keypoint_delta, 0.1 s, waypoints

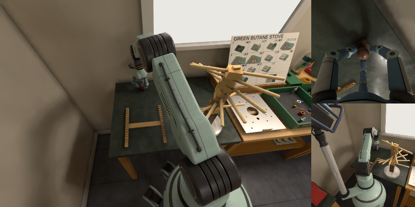R -97 642 680, 0 100 0, 94 0 35, 37, tips 0 -26 147, 23 13 147, -23 14 147. Base. Head -52 51. Camera 682, 0 78 63, 100 0 0

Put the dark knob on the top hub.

R500507500504500502496500499t500502500i498499500m502499500 B500500500 E502500
